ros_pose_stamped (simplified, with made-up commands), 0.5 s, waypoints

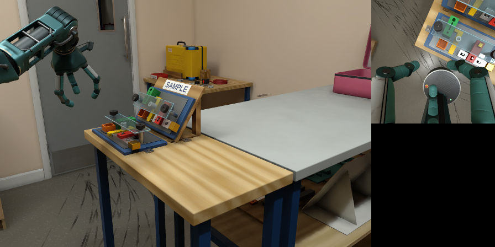R 341 237 998, 25 23 -94, -2 -97 -24, 63, tips 0 -40 152, 35 20 153, -34 20 152. Base. Camera 91 -719 1192, 52 80 -29, 84 -55 -1
pose: {position: {x: 0.3406, y: 0.2373, z: 0.9978}, orientation: {x: -0.985, y: 0.024, z: -0.124, w: 0.119}}
gripper: {position: 0.0633}
thumb: {thumb_x: 0.0000, thumb_y: -0.0398, thumb_z: 0.1524}
index: {index_x: 0.0349, index_y: 0.0202, index_z: 0.1526}
middle: {middle_x: -0.0344, middle_y: 0.0199, middle_z: 0.1523}
base: {forward: 0.0000, left: 0.0000, turn_left: 0.000}

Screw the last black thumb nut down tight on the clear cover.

finished: true
